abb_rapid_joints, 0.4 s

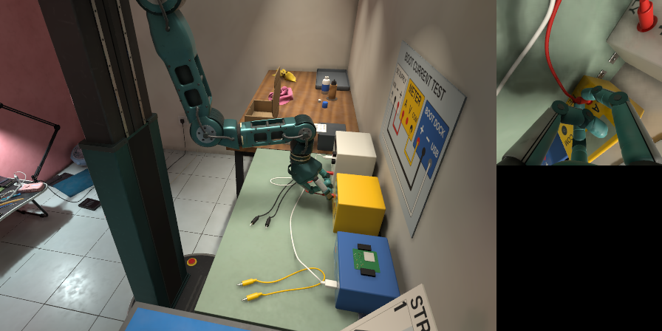R joints -15 6 89 0 -96 13, 491 91 37, 63 3 -77, 77 4 63, 20, tips 0 29 105, 11 6 149, -11 6 149. Torso joints 773. Base. Camera 447 -690 629, -22 81 -54, 97 25 -2
MoveAbsJ [-15.3,6.0,89.1,0.1,-95.9,12.8], vmax, fine, tool0;
g_MoveTo 19.8;
Set_thumb [0.0,29.3,104.8];
Set_index [10.9,6.3,149.3];
Set_middle [-11.0,6.3,149.5];
Set_torso [772.5];
Set_base [0.0,0.0,0.0];

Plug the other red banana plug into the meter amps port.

MoveAbsJ [-15.3,5.9,89.7,0.0,-95.6,12.9], vmax, fine, tool0;
g_MoveTo 5.0;
Set_thumb [0.0,29.2,105.7];
Set_index [-3.4,-2.3,140.6];
Set_middle [3.3,-2.2,140.8];
Set_base [0.2,0.0,0.0];
